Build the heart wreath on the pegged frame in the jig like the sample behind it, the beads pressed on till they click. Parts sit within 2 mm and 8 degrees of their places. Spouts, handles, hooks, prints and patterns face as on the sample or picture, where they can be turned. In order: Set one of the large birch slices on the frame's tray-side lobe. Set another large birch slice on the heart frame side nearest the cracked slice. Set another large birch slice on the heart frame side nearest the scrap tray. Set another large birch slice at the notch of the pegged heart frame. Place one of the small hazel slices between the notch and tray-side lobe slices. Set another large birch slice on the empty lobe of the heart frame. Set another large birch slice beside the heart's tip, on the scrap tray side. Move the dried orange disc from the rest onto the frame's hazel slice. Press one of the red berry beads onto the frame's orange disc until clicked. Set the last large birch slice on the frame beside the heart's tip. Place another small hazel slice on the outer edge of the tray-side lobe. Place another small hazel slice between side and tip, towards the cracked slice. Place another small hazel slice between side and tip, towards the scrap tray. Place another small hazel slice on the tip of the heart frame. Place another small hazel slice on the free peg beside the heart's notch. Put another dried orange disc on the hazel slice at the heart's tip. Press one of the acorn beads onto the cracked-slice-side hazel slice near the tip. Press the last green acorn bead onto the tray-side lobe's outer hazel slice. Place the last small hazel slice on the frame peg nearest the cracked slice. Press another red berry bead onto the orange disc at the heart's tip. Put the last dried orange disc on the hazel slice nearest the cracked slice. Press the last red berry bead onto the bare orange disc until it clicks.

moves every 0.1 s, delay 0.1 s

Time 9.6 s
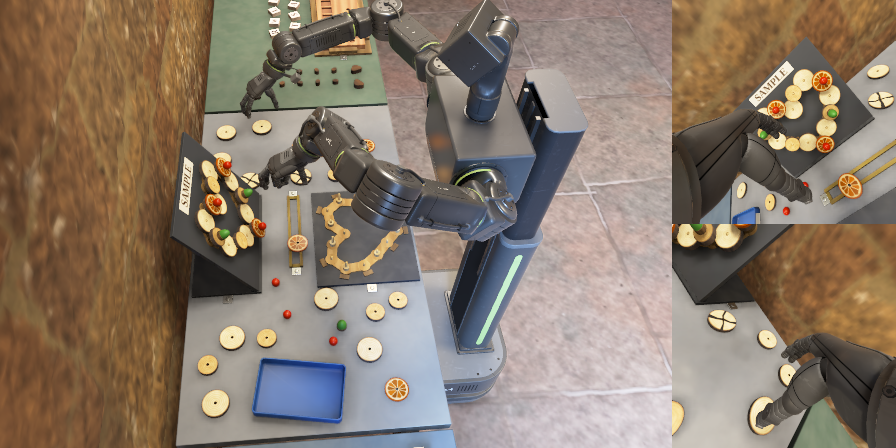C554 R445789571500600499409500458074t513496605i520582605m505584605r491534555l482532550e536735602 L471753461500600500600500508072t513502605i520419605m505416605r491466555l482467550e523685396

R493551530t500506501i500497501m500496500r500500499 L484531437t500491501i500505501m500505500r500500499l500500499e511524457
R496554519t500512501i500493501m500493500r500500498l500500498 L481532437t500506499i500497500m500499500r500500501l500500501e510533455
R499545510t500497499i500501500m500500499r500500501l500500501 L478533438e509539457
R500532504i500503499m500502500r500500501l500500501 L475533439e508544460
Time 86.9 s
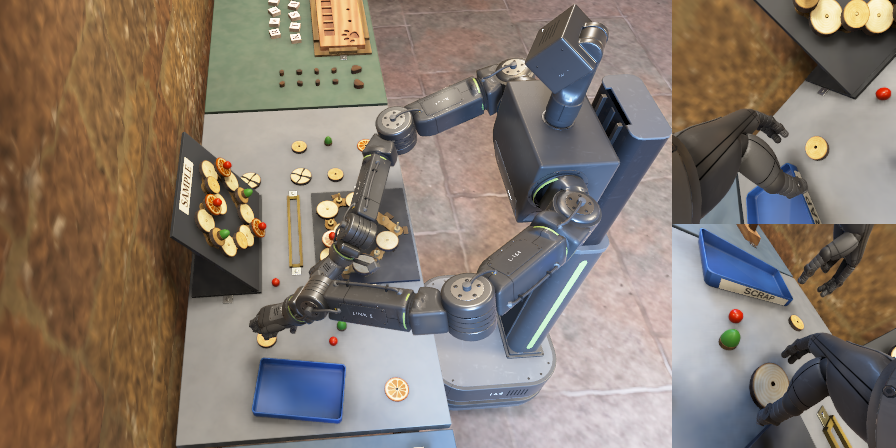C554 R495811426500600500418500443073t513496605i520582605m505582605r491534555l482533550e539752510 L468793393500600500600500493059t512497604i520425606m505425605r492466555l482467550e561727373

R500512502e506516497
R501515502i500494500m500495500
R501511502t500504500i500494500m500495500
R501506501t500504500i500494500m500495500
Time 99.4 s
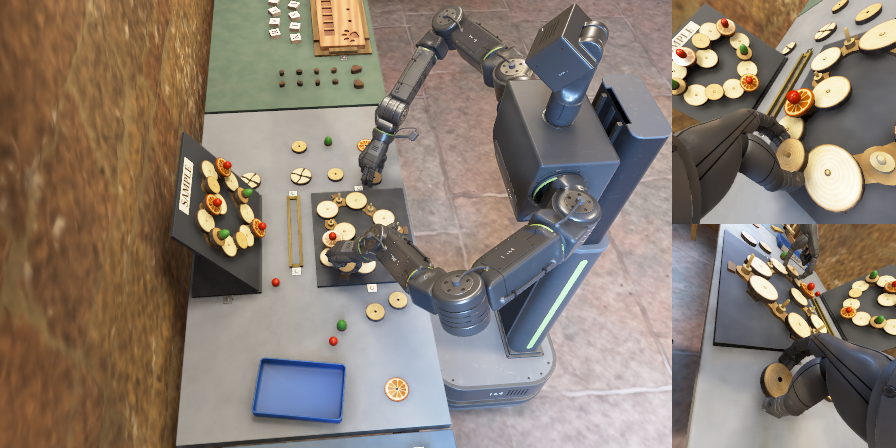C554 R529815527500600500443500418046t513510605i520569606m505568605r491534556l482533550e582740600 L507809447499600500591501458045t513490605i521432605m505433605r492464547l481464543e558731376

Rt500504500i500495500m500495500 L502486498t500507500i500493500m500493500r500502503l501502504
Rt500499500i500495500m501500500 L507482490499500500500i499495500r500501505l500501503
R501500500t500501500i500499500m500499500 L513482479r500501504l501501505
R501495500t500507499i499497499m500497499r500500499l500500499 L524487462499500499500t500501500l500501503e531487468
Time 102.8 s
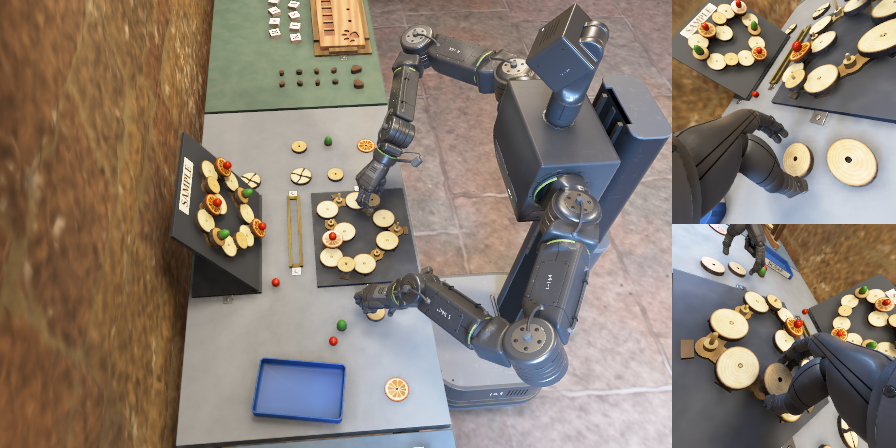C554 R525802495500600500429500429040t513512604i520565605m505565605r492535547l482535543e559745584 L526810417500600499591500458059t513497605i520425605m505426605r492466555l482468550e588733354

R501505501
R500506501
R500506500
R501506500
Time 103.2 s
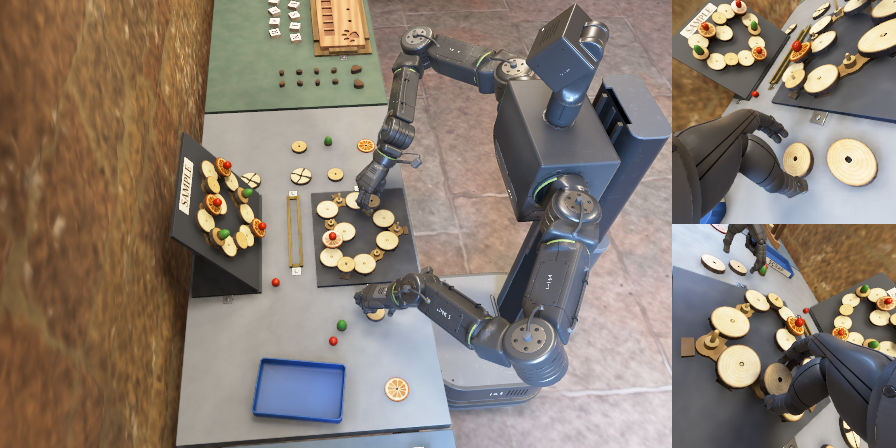C554 R525804495500600500429500429040t513512604i520565605m505565605r492535547l482535543e559746584 L526810417500600499591500458059t513497605i520425605m505426605r492466555l482468550e588733354

R501507500
R501507500
R501507500
R501506501
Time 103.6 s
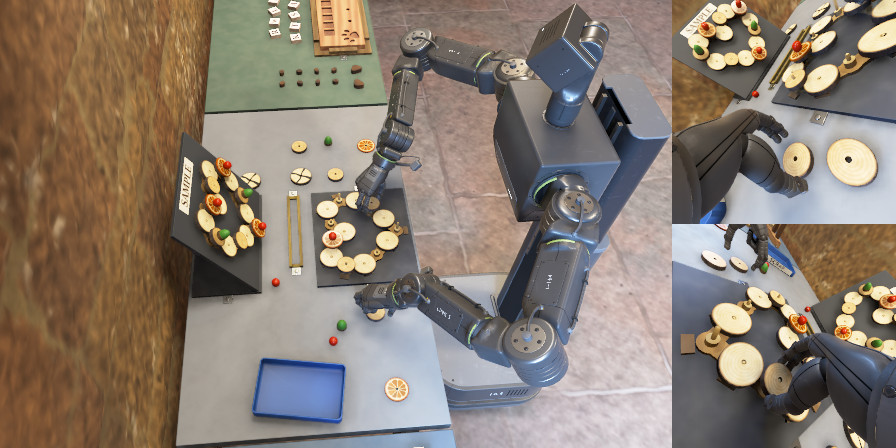C554 R525806495500600500429500429040t513512604i520565605m505565605r492535547l482535543e559747583 L526810417500600499591500458059t513497605i520425605m505426605r492466555l482468550e588733354

R501506501
R501505501
R501503500
hold
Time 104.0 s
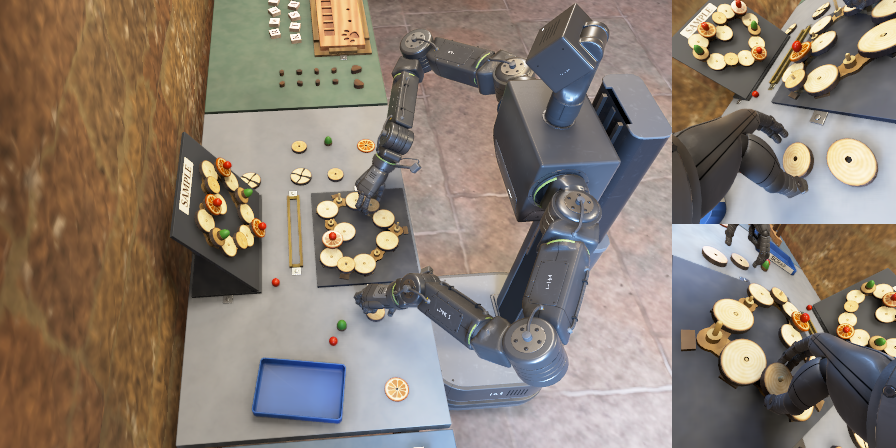C554 R525808495500600500429500429040t513512604i520565605m505565605r492535547l482535543e559748583 L526810417500600499591500458059t513497605i520425605m505426605r492466555l482468550e588733354

hold
hold
Rt500508499i500496499m500496499r500501500 L501507500t500496500i500505500m500505500
Rt501500500i500499500m500499500r500500499 L501513500
Rt500499500i500501500m500501500r500499500 L501515500t500496500i500505500m500505500
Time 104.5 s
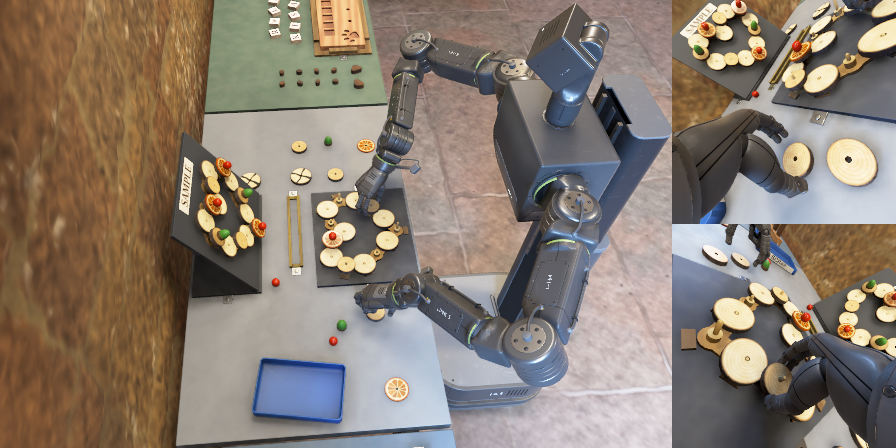C554 R525809495500600500429500429041t513512604i520566605m505566605r492535547l482535543e559748583 L526811417500600499591500458055t513495605i520428605m505428605r492466555l482468550e587734354

Rt500499500i500502500m500502500r500499500 L501512500t500496500i500505500m500505500
Rt500498500i500502500m500502500 Lt500496500i500505500m500505500
Rt500498500i500503500m500503500 Lt500496500i500505500m500505500
R501493501t500493500i500507500m500507500r500500502l500500501 Lt500496500i500505500m500505500
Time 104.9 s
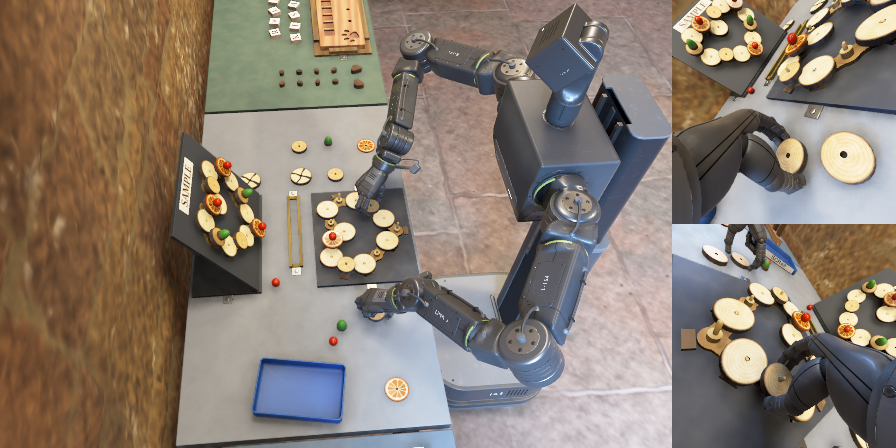C554 R525809495500600500429500429045t513510604i520568605m505568605r492534547l482535543e559748583 L526815417500600500591500458045t513491605i520433605m505433605r492466555l482468550e587735354

R499486503t500494500r500500504l501499504 Lt500501500i500505500m500501500
R491480519500501500500m500505500r500499504 Lt500497500i500501500m500501500
R481481538l500499502 Lt500490499i500503499m500503499r500500499l500499499
R473486554500502500500r500500502l500500501 L501495500t501484498i499505499m500506499r500500497l501500498
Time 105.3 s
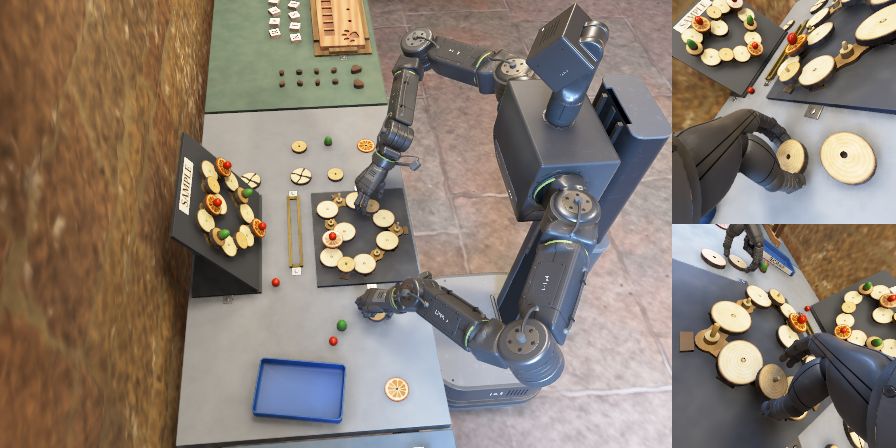C554 R523805498500600500429500429058t513504604i520574605m505574605r492534551l482534547e562744587 L525815417500600500591500458044t513491605i520435605m505435605r492466555l482468550e587735354

R469493562500503500500r500500502l500500501 L501487502t501484498i499507499m500507498
R466497564500504500500 L501471509500501500500t501484498i499509499m500509498l501500498
R463499563500504500500r500500502l500500501e521485516 L502460519501502500500r500500498l501500498
R460499561500505500500r500500502l500500501 L503463538500504500500r500500498
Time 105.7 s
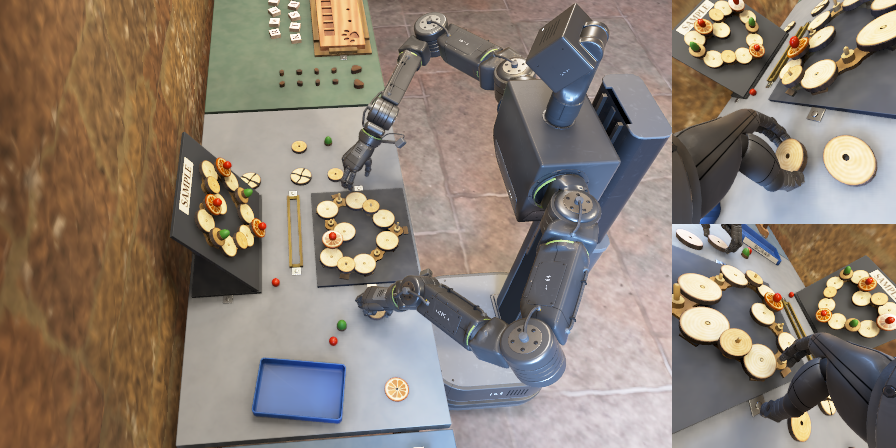C554 R513802518500600500427500432058t513503604i520574605m505575605r492534553l482533548e571739594 L526810418500600500590500457041t513489605i520436605m505435605r492466552l483467547e587732354

R457499559500506501500l500500501 L505474555500506500500t501486498i499507499m500507498r500500498l500500498e464492519
R453499556500507501500l500500501 L505487567500508500500t501488499i499506500m500506499r500500498l500500498e451498529
R450500553500506501500r500500501 L505495572500510500500t501486498i499507499m499507499r500500498e446500536
R447499550500506500500l500500501 L505500570501510500500t501484498r499500498l500499498
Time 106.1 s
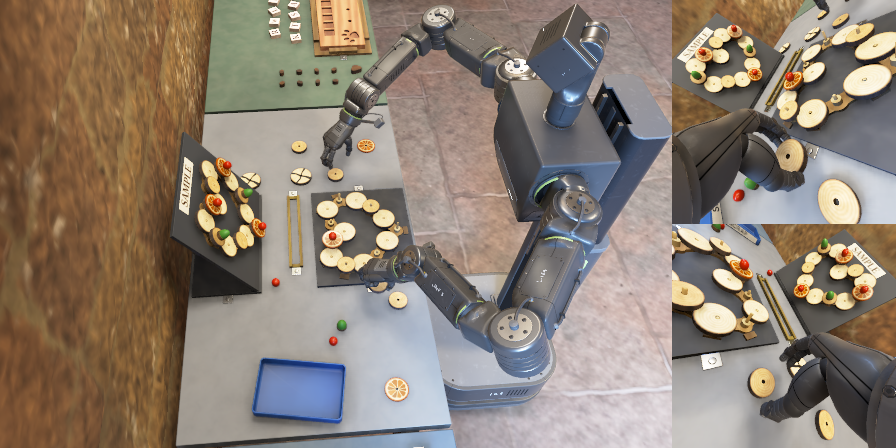C554 R498802537500600499423500437058t513503604i520574605m505575605r492534555l482533549e572737595 L527802435500600499587500451041t513489605i520436606m506435605r492466550l483467545e574731361

R445500547501505500500l501499501 L505503564501509500500i499508498m500508498r499499498
R446508544501505501500 L505506549501506500500
R451516539501504501500 L504508532l500499499
R465523528 L503507516501502501500t501486498i500506499m500507498r500499499
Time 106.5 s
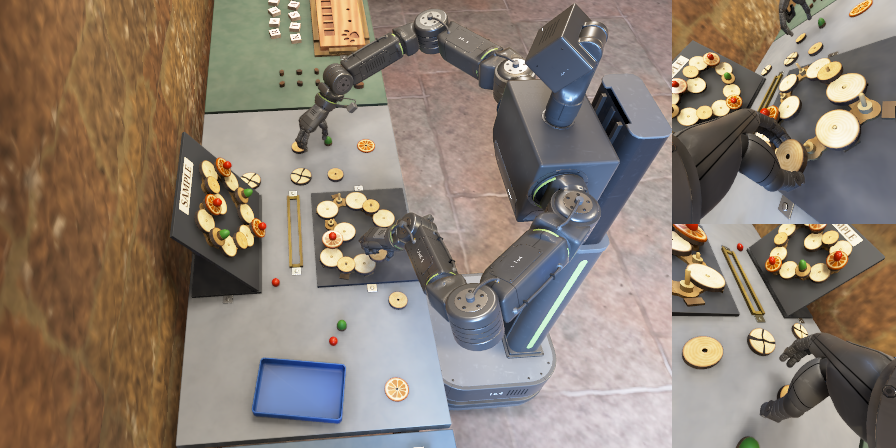C554 R480804553501600499419500441058t513503604i520574605m505575605r492534556l482533550e564740590 L528803456500600499582499443040t513489605i520436605m505436605r491466548l482466543e561734373

R480523515501502501500 L501504506t501488499i500505500m500506499
R493516505 Lr500499499l500499500
R499508500 Lr500499500
L501499499500500500500
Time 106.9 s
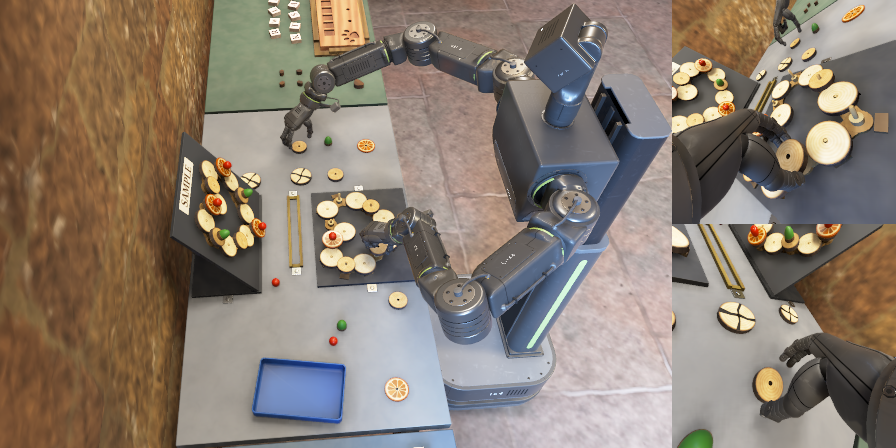C554 R473810559500600500418500443058t513503604i520574605m505575605r492534556l482532550e560744586 L528805458500600500582500442041t513489605i520436606m506435606r492465547l482465543e560735374

hold
hold
L501500499
hold
hold
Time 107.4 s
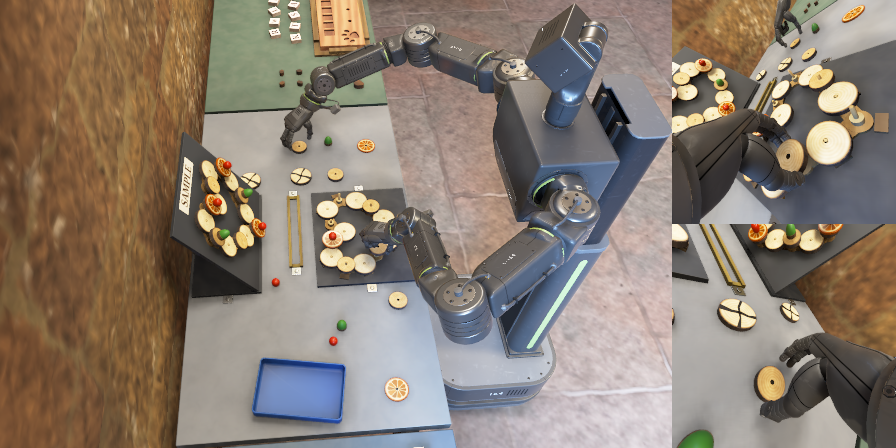C554 R473811558500600500418500443058t513503604i520574605m505575605r492534556l482532550e560744586 L528805458500600500582500442041t513489605i520436606m506435606r492464547l482465543e560735374

R501498498 L502500498
hold
R501498498
hold
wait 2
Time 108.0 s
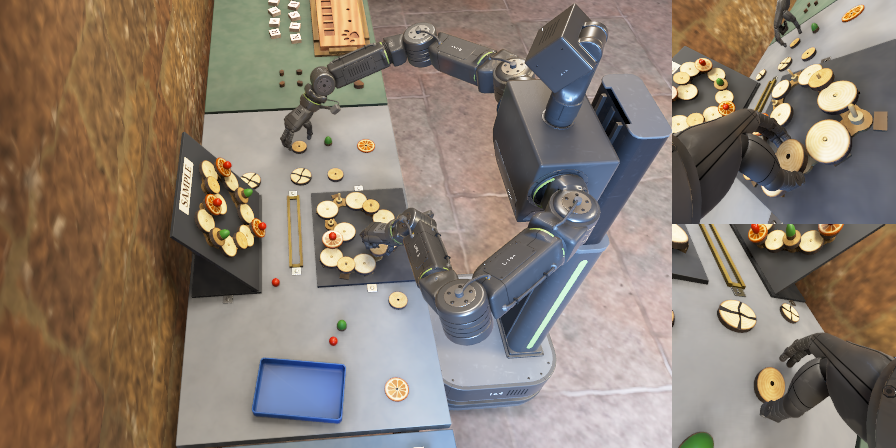C554 R472810558500600500418500443058t513503604i520574605m505575605r492534556l482532550e560744586 L528805458500600500582500442041t513489605i520436606m506435606r492464547l482465543e560735374

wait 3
L501500500
L500501500
L499502500
L499503500
L500504500
L501504500
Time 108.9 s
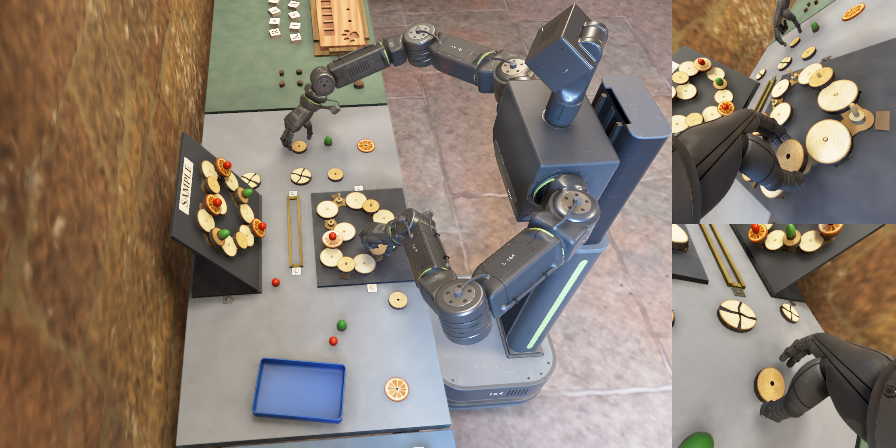C554 R472811558500600500418500443058t513503604i520574605m505575605r492534556l482532550e560744586 L527806458500600500582500442041t513489605i520436606m506435606r492464547l482465543e560736374

L501504499
L501504499
L501505499
L501505499
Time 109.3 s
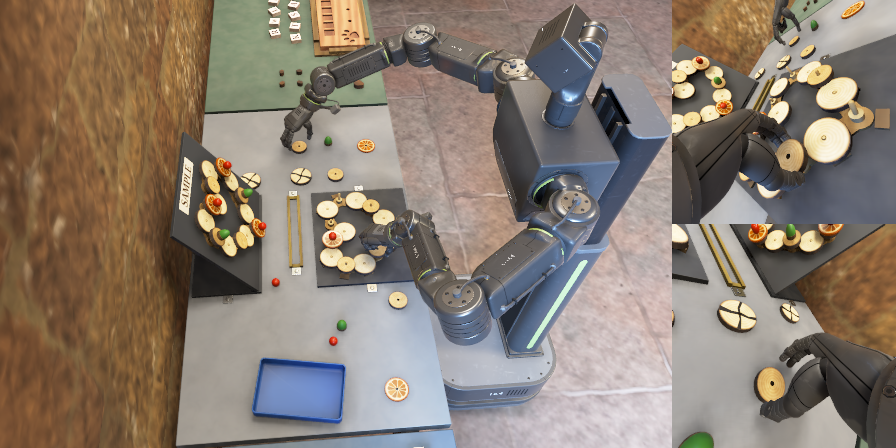C554 R473810558500600500418500443058t513503604i520574605m505575605r492534556l482532550e560744586 L527807458500600500582500442041t513489605i520436606m506435606r492464547l482465543e560737375

L501505500
hold
hold
hold
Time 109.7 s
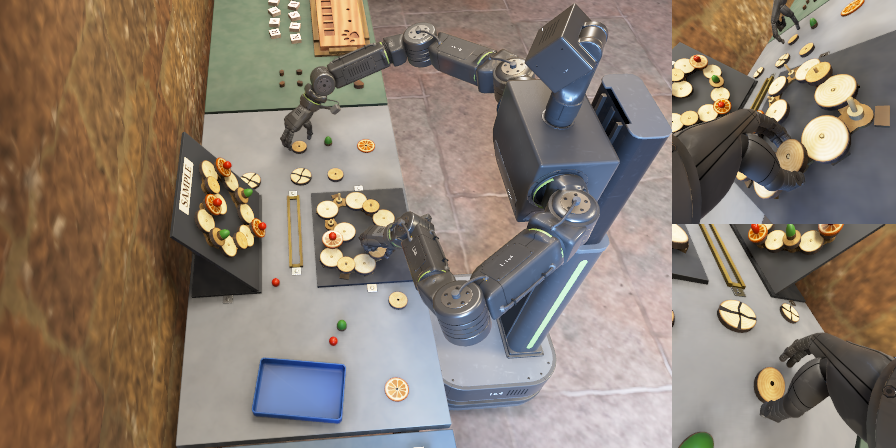C554 R472811558500600500418500443058t513503604i520574605m505575605r492534556l482532550e560744586 L527809458500600500582500442041t513489605i520436606m506435606r492464547l482465543e560738375

hold
Lt501494499i499503499m500503499
Lt500501500i500501500m500501500
L501500499i500499500m500499500
Lt500501500i500498500m500498500
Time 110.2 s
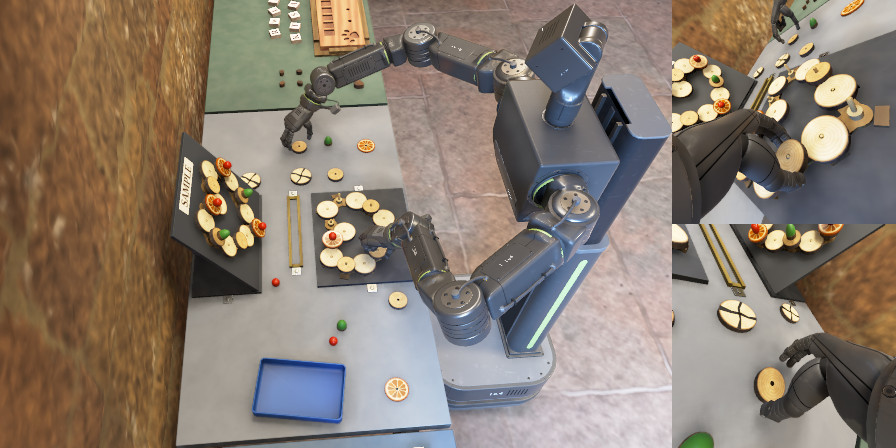C554 R472811558500600500418500443058t513503604i520574605m505575605r492534556l482532550e560744586 L527809458500600500582500442043t513491605i520435606m506435606r492464547l482465543e560738375

Lt500501500i500497500m500497500
Lt500502500i500497500m500497500
Lt500507500i500491500m500491500r500500501l500502502
Lt500505500r500502505l500501502
Lm500494500r500501504l500502504
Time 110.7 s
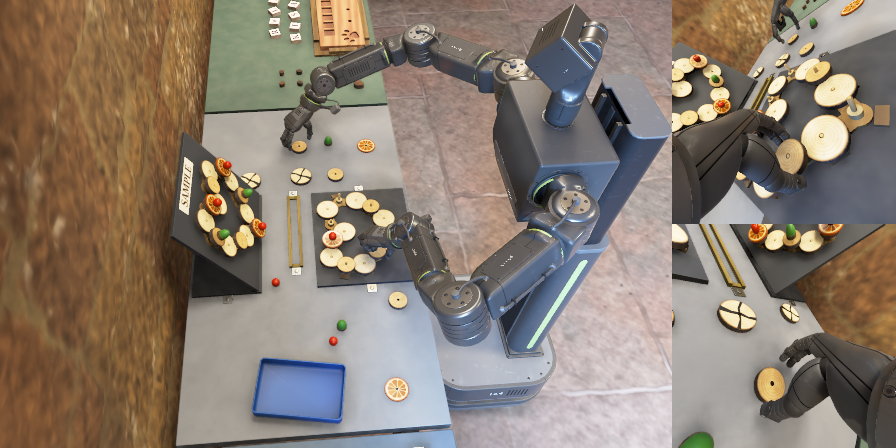C554 R472811558500600500418500443058t513503604i520574605m505575605r492534556l482532550e560744586 L527809458500600500582500442057t513496605i520427606m506427606r492465549l481466544e560738375

hold
Lr500500502
Ll501500501
Lr500500502l501500501
Lr500500502l501500501
L501495499l500500501e499495501
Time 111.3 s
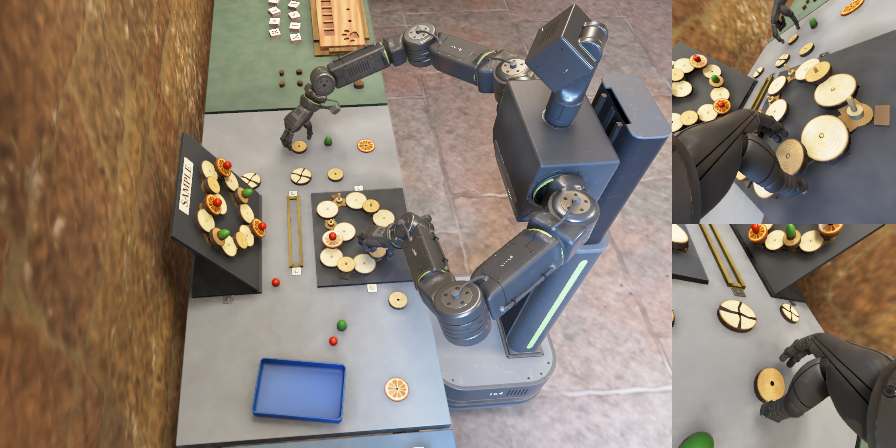C554 R473811558500600500418500443058t513503604i520574605m505575605r492534556l482532550e560744586 L527809458500600500582500442059t513497605i520425605m506425606r492466553l482467548e560738375

L501488499r500500502l500500501e499488499
L504483493500501500500l500500502
L507481483500502500500
L513484467500505500500r500501501
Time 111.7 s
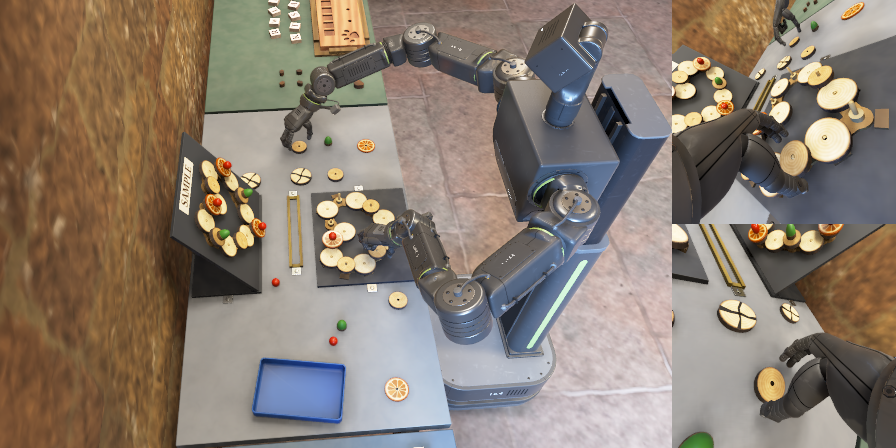C554 R472811558500600500418500443058t513503604i520574605m505575605r492534556l482532550e560744586 L528805457500600500581500442059t513497605i520425605m506425606r492466555l482467550e561734373

L519490450500509500500
L524497439500514500500
L526502433500518499500
L524509440500519500500e561494464
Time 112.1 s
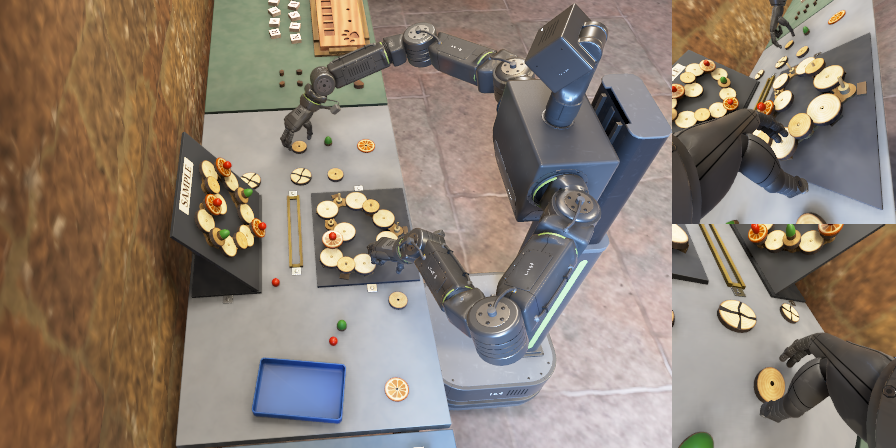C554 R473810558500600500418500443058t513503604i520574605m505575605r492534556l482532550e560744586 L535803439500600500573500431059t513497605i520425605m506425606r492467556l482467550e578729359

L519516452500518500500e549504475
L513521467500514500500e531510486
L508521481500510500500e515511494
L504515491500506500500e504508499
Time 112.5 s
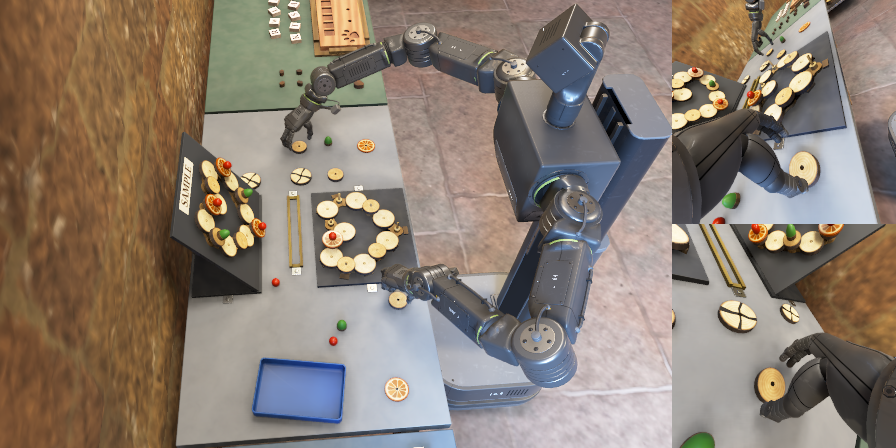C554 R473810558500600500418500443058t513503604i520574605m505575605r492534556l482532550e560744586 L540808426500600500560500420059t513497605i520425605m506425606r492467556l482467550e591731352

L502508497
hold
hold
hold
hold
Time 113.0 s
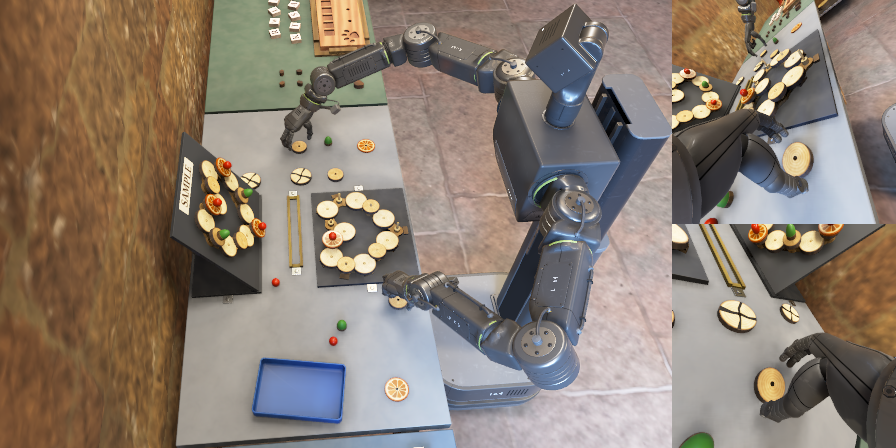C554 R473810558500600500418500443058t513503604i520574605m505575605r492534556l482532550e560744586 L540810425500600500558500418059t513497605i520425605m506425606r492467556l482467550e592732352

hold
hold
L500499501
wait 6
L502507500t500496500i500504500m500505500
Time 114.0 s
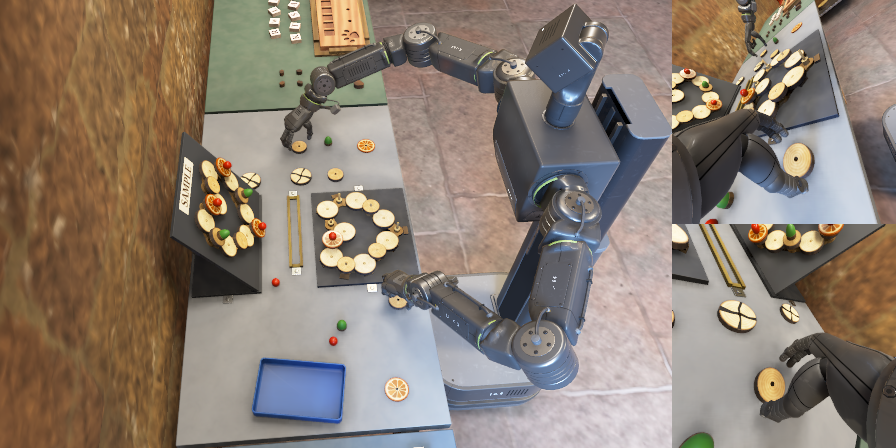C554 R473810558500600500418500443058t513503604i520574605m505575605r492534556l482532550e560744586 L540810425500600500558500418059t513497605i520425605m506425606r492467556l482467550e591732352

L502514500
L502516500t500496500i500504500m500505500
L501512500t499496500i500505500m500505500
L501506500t499496500m500505500
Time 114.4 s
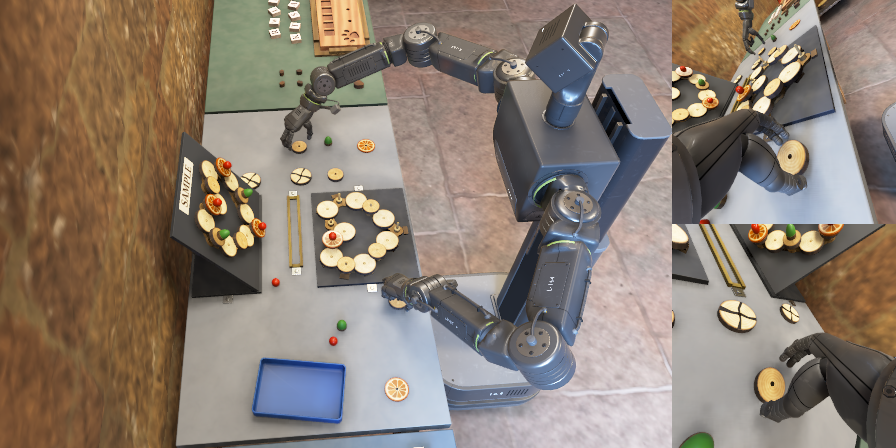C554 R472810558500600500418500443058t513503604i520574605m505575605r492534556l482532550e560744586 L540815425500600500558500418050t513493605i520429605m506430606r492467556l482467550e590734353

Lt500496500i500505500m500506500
L501501500t500496500i500505500m500506500
Lt500496500i500505500m500506500
Lt500501500i500505500m500500499
L501500499t500496500i499502500m500502499
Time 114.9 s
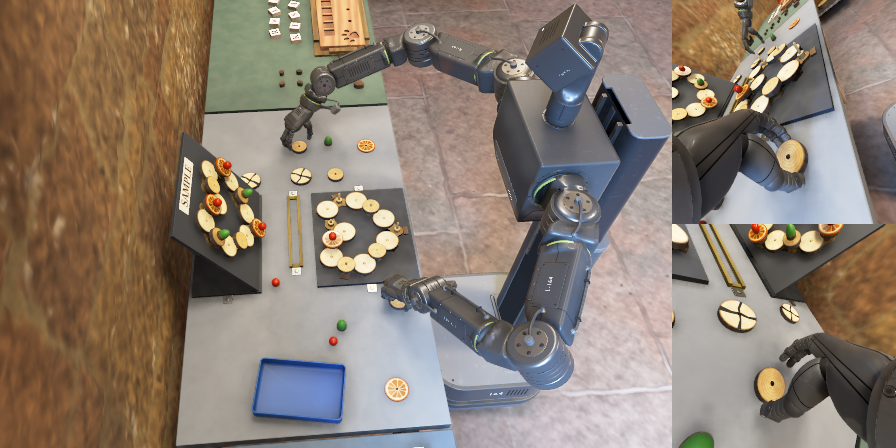C554 R473810558500600500418500443058t513503604i520574605m505575605r492534556l482532550e560744586 L540815425500600500557500418043t512491605i520435606m506435606r492467556l482467550e590735353

L501495499t501490499i499503499m500505498r500500498l500500498
L501486501t501483498i499506499m499508499
L501468507r500500497l501500498e507494497
L502453515500499500500t501484498i499508499m500509499l501500498
